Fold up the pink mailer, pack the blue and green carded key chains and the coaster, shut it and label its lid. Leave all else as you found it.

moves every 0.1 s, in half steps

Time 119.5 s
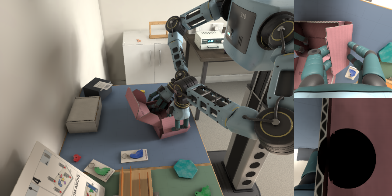C536 R498669454426564478529501404004t518490630i519510628m481511627r481490629e535592530 L524655408493597521532523408021t519518631i519481631m481481631r481518631e571593334

Lt500495499m500501500
L495504503500500500500t500496499i500502499
Li500503499
Lt500498500m500502500r500496499
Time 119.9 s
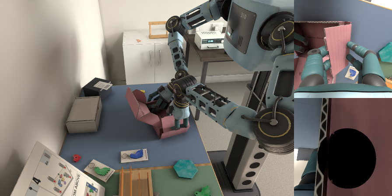C536 R498669454426564478529501404004t518490630i519510628m481511627r481490629e535592530 L524655409493597521531522408018t519516631i519481631m481481631r481516631e570594335

L496502500t500502500i500499500m500499500r500500499
L504486479507500503500t500508500i500494500m500493500r500506499
L514464449513500506500t500509500i500493500m500492500r500507500
L528450415530500510500t500508500i500494500m500495500r500507500
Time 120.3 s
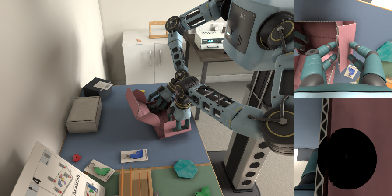C536 R498669454426564478529501404004t518490630i519510628m481511627r481490629e535592530 L525652405491596525531527409031t519523631i519476631m481475631r481522630e573591332

L538450393543500513500t500503500i500497500r500505500
L542480388554500516500i500499500
L538514390558500518500r500501501
L524554408556498522500
